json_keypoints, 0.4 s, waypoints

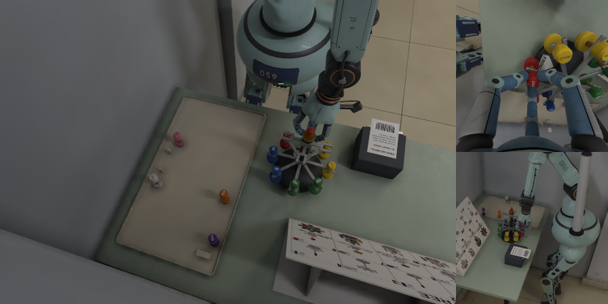R 274 148 874, 11 -11 -99, 97 -18 13, 18, tips 0 -15 146, 16 9 146, -14 9 146. Base. Camera 770 129 1677, -41 -20 -89, -32 95 -7
{"arm": {"points": [260.6, 161.4, 992.9, 255.5, 151.8, 871.9, 292.1, 144.9, 876.7], "thumb": [0.0, -15.3, 146.3], "index": [15.8, 8.7, 145.9], "middle": [-14.5, 8.9, 146.2]}, "base": [0.0, 0.0, 0.000]}

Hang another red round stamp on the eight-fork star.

{"arm": {"points": [260.5, 161.4, 992.6, 251.7, 152.4, 871.1, 295.7, 144.3, 876.9], "thumb": [0.0, -19.9, 146.5], "index": [19.4, 11.1, 146.1], "middle": [-19.0, 11.3, 146.4]}}
